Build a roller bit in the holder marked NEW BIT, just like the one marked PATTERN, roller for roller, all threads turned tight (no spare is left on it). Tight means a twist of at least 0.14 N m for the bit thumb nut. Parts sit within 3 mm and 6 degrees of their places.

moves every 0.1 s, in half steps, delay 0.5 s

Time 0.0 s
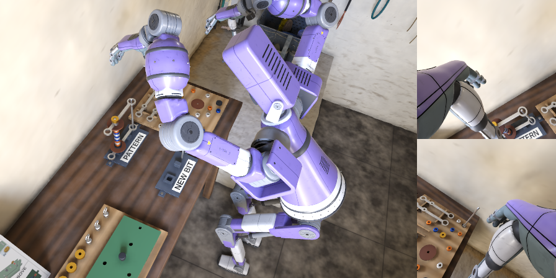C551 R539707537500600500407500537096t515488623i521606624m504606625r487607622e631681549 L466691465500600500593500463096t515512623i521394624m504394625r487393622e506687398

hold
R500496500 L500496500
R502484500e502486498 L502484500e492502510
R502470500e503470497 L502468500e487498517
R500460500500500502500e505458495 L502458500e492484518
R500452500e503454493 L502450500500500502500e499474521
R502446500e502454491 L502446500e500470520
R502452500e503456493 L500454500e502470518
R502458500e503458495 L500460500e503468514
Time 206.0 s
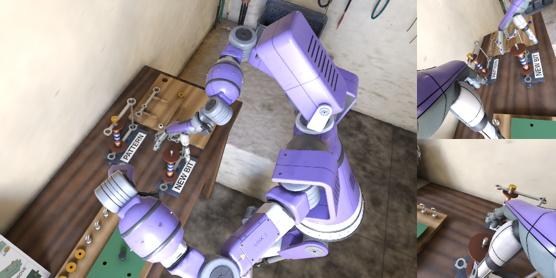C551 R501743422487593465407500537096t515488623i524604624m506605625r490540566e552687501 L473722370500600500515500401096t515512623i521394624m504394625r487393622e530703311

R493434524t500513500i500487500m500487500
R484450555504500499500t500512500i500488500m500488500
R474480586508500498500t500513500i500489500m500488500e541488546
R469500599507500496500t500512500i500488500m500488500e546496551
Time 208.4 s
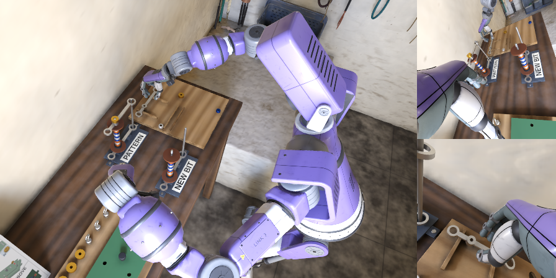C551 R475769510498600494407500537023t515528624i524566626m506566625r490540567e569698519 L473722370500600500515500401096t515512623i521394624m504394625r487393622e530703311

hold
R495512487
R490522475
R493526477
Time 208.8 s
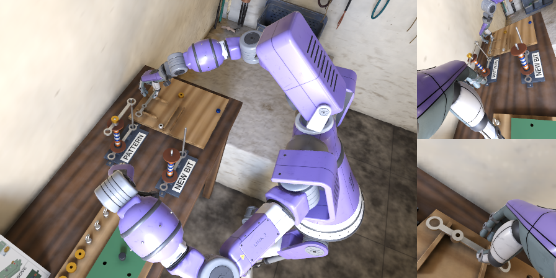C551 R473774516499600496407500536024t515528624i524566626m506566625r490540566e567700517 L473722370500600500515500401096t515512623i521394624m504394625r487393622e530703311

R495526485
R499520494
R500510498
R500504500
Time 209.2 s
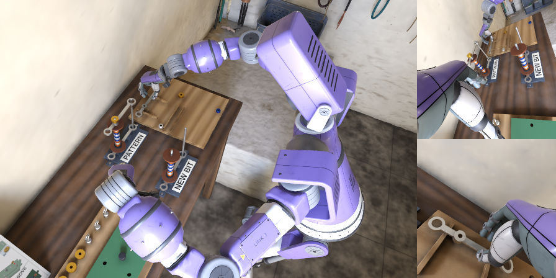C551 R472777514499600497407500537024t515528624i524566626m506566625r490540566e565701515 L473722370500600500515500401096t515512623i521394624m504394625r487393622e530703311

hold
hold
hold
Rt500504500i500494500m500496500
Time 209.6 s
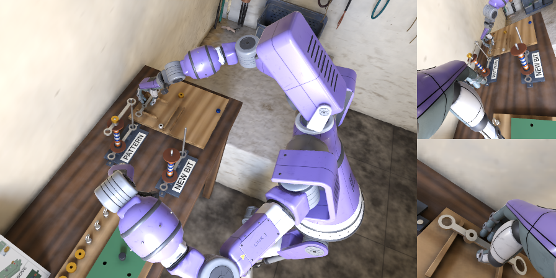C551 R471781512499600497407500537024t515528624i524566626m506566625r490540566e564704514 L473722370500600500515500401096t515512623i521394624m504394625r487393622e530703311

hold
Rt500504500i500494499m500496500
Rt500504500i500494499m500496500
Ri500495500m500496500
Rt500504500m500496500
Rt500499500i500502500m500496500
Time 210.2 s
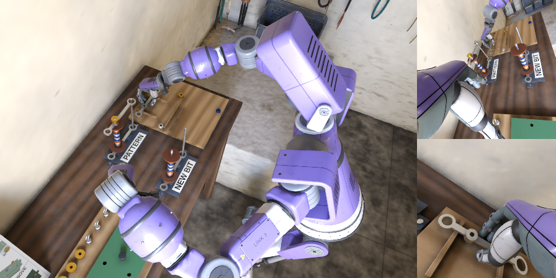C551 R471781512499600497407500537019t515529624i524563626m506564625r490540566e564704514 L473722370500600500515500401096t515512623i521394624m504394625r487393622e530703311

R500500500m500496500
Rt501504499i499497499m500500499
Rt501510498i499494499m500499499r500500498
R500490500i499494499r500500497
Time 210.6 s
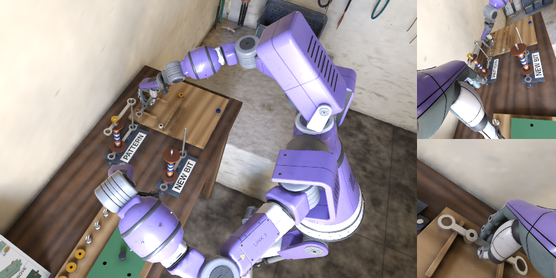C551 R471781512498600497407500537010t515533624i524557626m506559625r490540566e564704514 L473722370500600500515500401096t515512623i521394624m504394625r487393622e530703311

R502470498m500497499r500500497
R507446486r500500497
R521428465t501507498r500500497e519452522
R530420450r500500497e524444523
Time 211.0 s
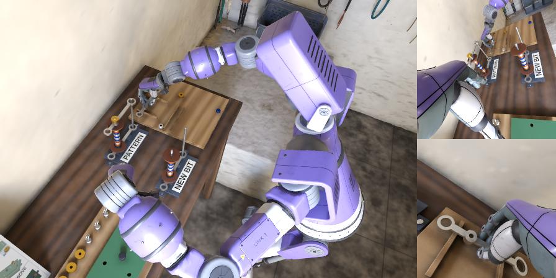C551 R471781512499600497407500537010t515533624i524557625m506557625r490540566e564704514 L473722370500600500515500401096t515512623i521394624m504394625r487393622e530703311

R536416441
R537420438r500501498
R537418438
R539418436
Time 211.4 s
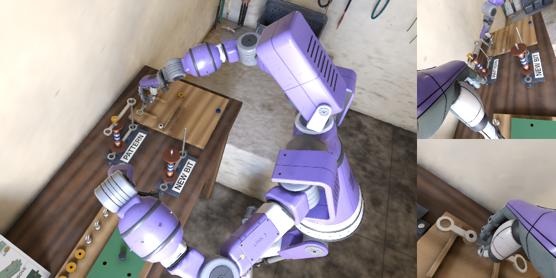C551 R472773510498600497407500537008t515534624i524557626m506558625r490540562e567698517 L473722370500600500515500401096t515512623i521394624m504394625r487393622e530703311

R539420434r500501499e508452500
R539424428e501454494
R541436419e495458489
R542450411
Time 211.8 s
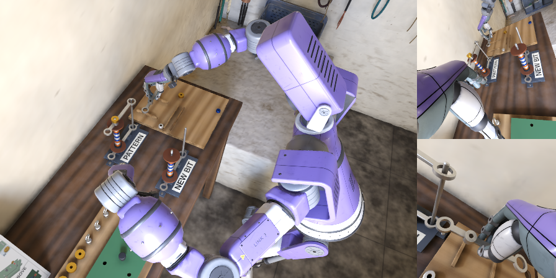C551 R480755497498600497407499537008t515534624i524557626m506558625r490541559e571688521 L473722370500600500515500401096t515512623i521394624m504394625r487393622e530703311

R542466404
R539484401
R538494397e457480456
R538500397e454480449
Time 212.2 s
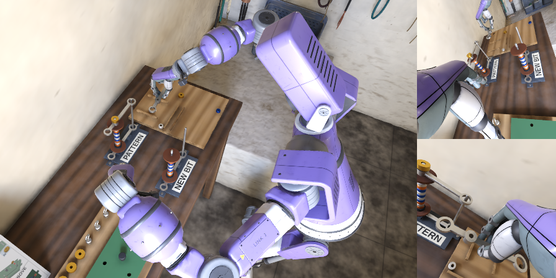C551 R489738482498600497407499537008t515534624i524557626m506558625r490542557e572678520 L473722370500600500515500401096t515512623i521394624m504394625r487393622e530703311

R539502399e453484445
R533506400e449492436
R516506408e450498431
R503510421e457500436
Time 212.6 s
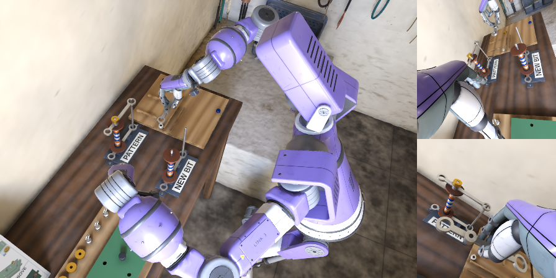C551 R498732461498600497407499537008t515534624i524557626m506558625r490542557e565673513 L473722370500600500515500401096t515512623i521394624m504394625r487393622e530703311

R493510442
R491504467
R495504487
R500500498
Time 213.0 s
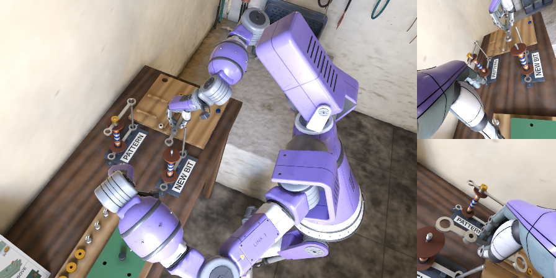C551 R505733439498600497407499537008t515534624i524557626m506558625r490542557e554671499 L473722370500600500515500401096t515512623i521394624m504394625r487393622e530703311

hold
hold
R500500500501506504500
R498502500499512506500
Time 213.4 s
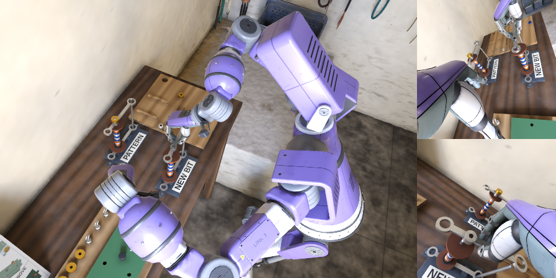C551 R504735428499600497407500537008t515534624i524557626m506558625r490542557e550672492 L473722370500600500515500401096t515512623i521394624m504394625r487393622e530703311

R500506500499508504500
R500508500500502502500
R500510500
R500510500
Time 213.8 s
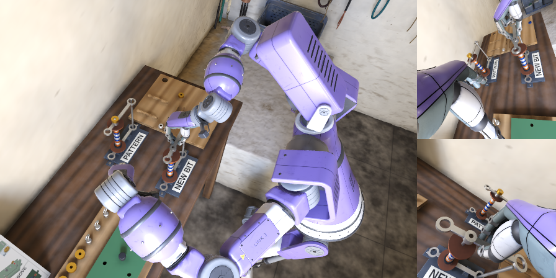C551 R504735428498600497407499537008t515534624i524557626m506558625r490542557e549672491 L473722370500600500515500401096t515512623i521394624m504394625r487393622e530703311

R500506500
hold
hold
R500510500
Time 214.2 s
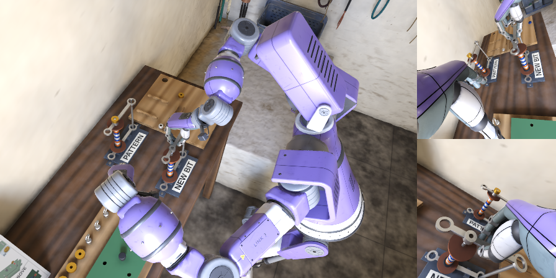C551 R503736428495600497409497542008t515534624i524557626m506558625r490542557e549673491 L473722370500600500515500401096t515512623i521394624m504394625r487393622e530703311

R500522500
R500526500
R500522500
R502516500
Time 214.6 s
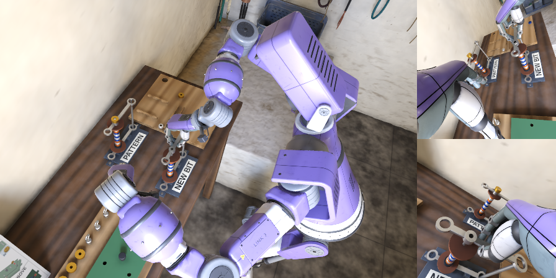C551 R503738428495600497409497542008t515534624i524557626m506558625r490542557e548674491 L473722370500600500515500401096t515512623i521394624m504394625r487393622e530703311

Rt502506498i499495498m500496498
hold
Rt501503499m500498499
hold
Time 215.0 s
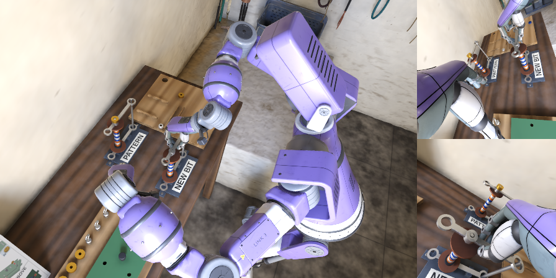C551 R503741428495600497409497542008t515534624i524556626m506558625r490542557e548677490 L473722370500600500515500401096t515512623i521394624m504394625r487393622e530703311

Rt500502500i500498500m500499500
Rt500501500i500499500m499500500
R498498500t500499500i500501500m500501500
Rt500499500i500502500m500502500
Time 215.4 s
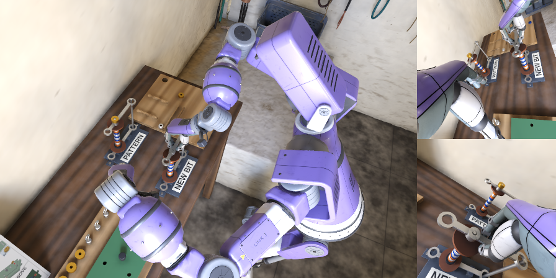C551 R504743428495600497409497542002t515537623i523554625m506555624r490542557e547677490 L473722370500600500515500401096t515512623i521394624m504394625r487393622e530703311

R500492500t500498500i500502500m501502500
R502476500t500497500i500503500m500503500e504480499
R501456504t500494500i500508500m500507500r500500501e511466504
R500442520500498500500t500486500i501515500m500513500r500499505
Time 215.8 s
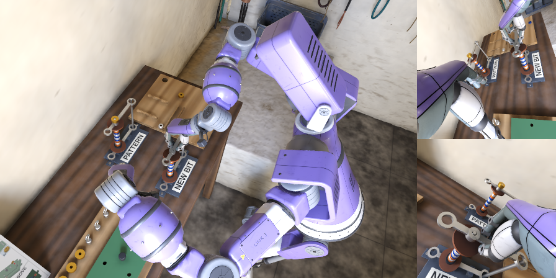C551 R504743428495600497409497542003t515537624i524554625m506555624r490542557e547677490 L473722370500600500515500401096t515512623i521394624m504394625r487393622e530703311

R499438543500494500500t500487500i500513500m500511501r500498506
R501468576502490498500t500493500i500507500r500499505
R500488600502486500500t500499500r500499504
R500502611502484500500e574512594
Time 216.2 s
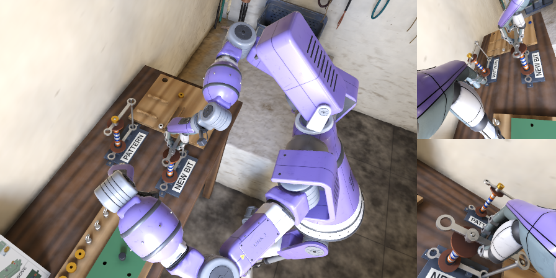C551 R504740428495600497409497542011t515533624i524558625m506559624r490542557e549673491 L473723370500600500515500401096t515512623i521394624m504394625r487393622e530703311

R501504613502484500500e581514586
R502508608502484498500e583520578
R500512611500484498500e585524567
R501524604500482500500e580530556
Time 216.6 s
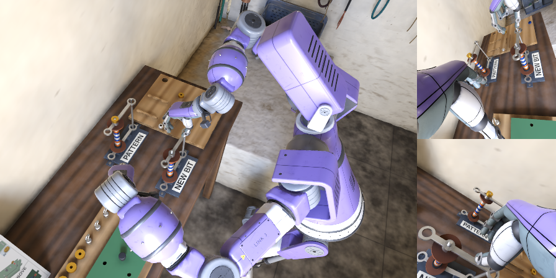C551 R504730440496600497407497537035t515521624i524571625m506571625r490540564e559671505 L473722370500600500515500401096t515512623i521394624m504394625r487393622e530703311

R500538600502482500500e572536545
R501552596502482500500e563536535
R500558592502482500500
R501564588502482500500
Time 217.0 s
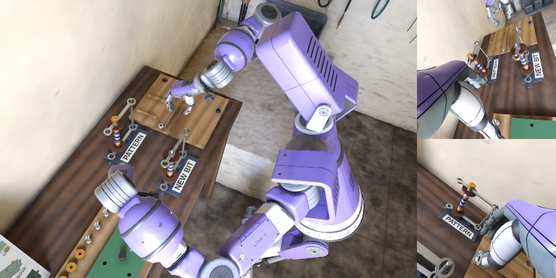C551 R504731465497600497403498524034t515522624i524571625m506571625r490540566e577675522 L473722370500600500515500401096t515512623i521394624m504394625r487393622e530703311

R501568588502480500500
R499568588502480500500
R499566586502482500500
R501566586502482500500
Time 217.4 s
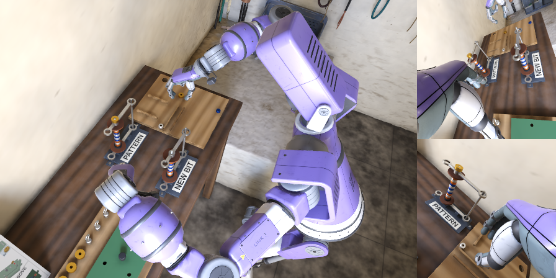C551 R504740487497600498401498511034t515522624i524571625m506571625r490540566e592682530 L473722370500600500515500401096t515512623i521394624m504394625r487393622e530703311

R501566586502480500500
R500564582504480499500
R501558576504482499500
R501544559502486500500e487524495
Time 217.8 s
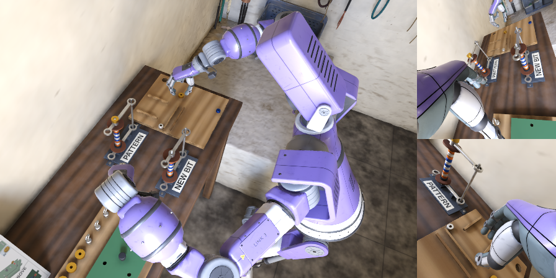C551 R504755506499600498400499496034t515522624i524571625m506571625r490540566e598690533 L473722370500600500515500401096t515512623i521394624m504394625r487393622e530703311

R500530537500492500500
R500516518
R499506506502498502500
hold
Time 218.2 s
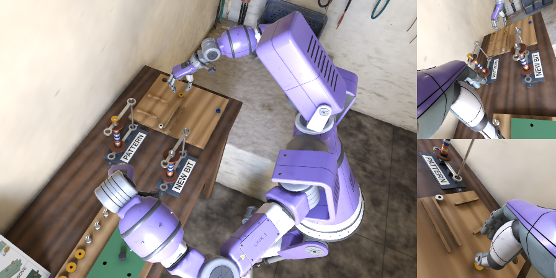C551 R505770525500600499402500482034t515522624i524571625m506571625r490540566e597697533 L473722370500600500515500401096t515512623i521394624m504394625r487393622e530703311

R500498500500500500500
hold
hold
R503510485
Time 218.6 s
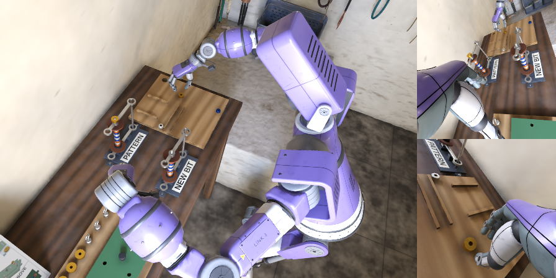C551 R505775532500600499403500477034t515522624i524571625m506571625r490540566e596699532 L473722370500600500515500401096t515512623i521394624m504394625r487393622e530703311

R506520474
R509526475
R505526485
R502522491
R502512498
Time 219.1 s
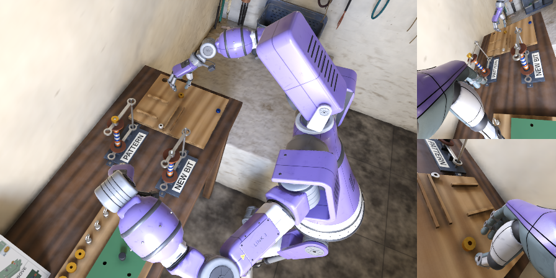C551 R505775532500600500403500477034t515522624i524571625m506571625r490540566e596699532 L473722370500600500515500401096t515512623i521394624m504394625r487393622e530703311

hold
hold
hold
Rt500504500i500496500m500495500
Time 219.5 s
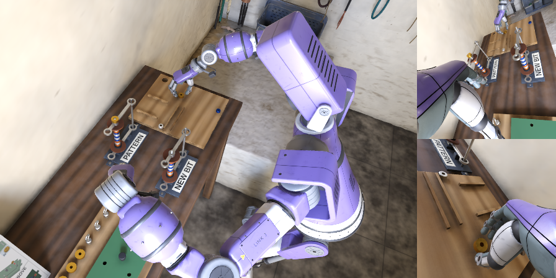C551 R506781527500600500403500477034t515522624i524571625m506571625r490540566e596701532 L473722370500600500515500401096t515512623i521394624m504394625r487393622e530703311

hold
Rt500504500i500496500m500495500
Rt500503500i500496500m500495500
Rt500503500i500496500m500495500
Rt500503500i500496500m500495500
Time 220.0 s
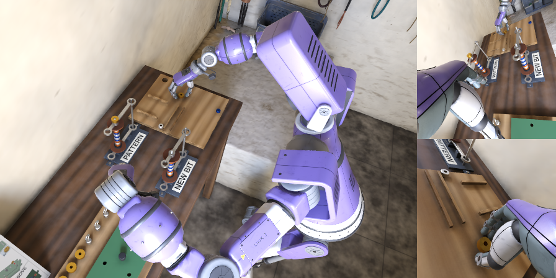C551 R506781527500600500403500477033t515523624i524570625m506570625r490540566e596701532 L473722370500600500515500401096t515512623i521394624m504394625r487393622e530703311

Rt500499500i500496500m500500499
Ri500496500m500501499
Ri500496500m500501500
Rt500502500i499500500m500499500
